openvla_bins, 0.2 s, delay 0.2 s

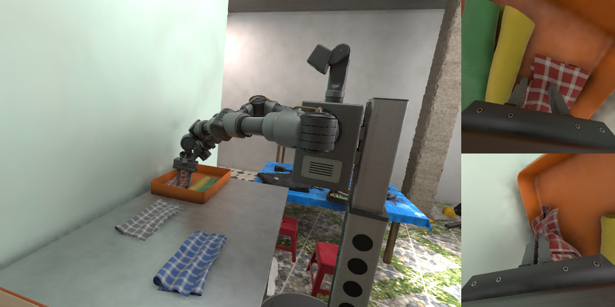R -224 44 1344, -68 65 34, 68 73 -7, 4. L -232 147 1217, -16 96 23, -97 -19 13, 42. Base. Camera 452, 8 -97 -21

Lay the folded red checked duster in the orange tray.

128 128 128 128 128 128 5 128 130 129 128 128 128 98 128 128 128
